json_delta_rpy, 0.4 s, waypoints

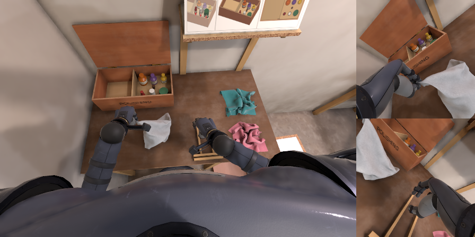R 336 -128 106, 12 4 -99, 97 22 13, 30, tips 15 24 125, 24 69 125, 6 69 125, -10 41 66, -21 39 59. L 402 169 155, 12 0 -99, -99 1 -12, 0, tips 14 -36 122, 23 -45 124, 6 -43 123, -10 -43 56, -22 -42 51. Base. Head -6 66. Camera 110 -6 781, 41 -4 -91, -10 -100 0

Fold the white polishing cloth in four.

{"right": {"grip": 0.31, "thumb": {"thumb_x": 0.0, "thumb_y": -0.8, "thumb_z": -0.6}, "index": {"index_x": -0.1, "index_y": 0.7, "index_z": 0.1}, "middle": {"middle_x": 0.0, "middle_y": -0.2, "middle_z": -0.2}, "ring": {"ring_x": -0.1, "ring_y": 0.2, "ring_z": -0.3}, "little": {"little_x": 0.3, "little_y": 0.0, "little_z": 0.0}}, "left": {"position": {"x": 23.5, "y": -8.2, "z": 66.1}, "rotation": {"roll": 0.1, "pitch": -3.8, "yaw": 0.0}, "thumb": {"thumb_x": 6.8, "thumb_y": -39.1, "thumb_z": -22.1}, "index": {"index_x": -7.7, "index_y": 19.6, "index_z": -11.3}, "middle": {"middle_x": -2.6, "middle_y": 16.7, "middle_z": -12.2}, "ring": {"ring_x": -0.1, "ring_y": -0.3, "ring_z": -0.2}, "little": {"little_x": 0.6, "little_y": 0.8, "little_z": 0.2}}, "base": {"forward": 0.1, "left": 0.0, "turn_left": 0.0}}
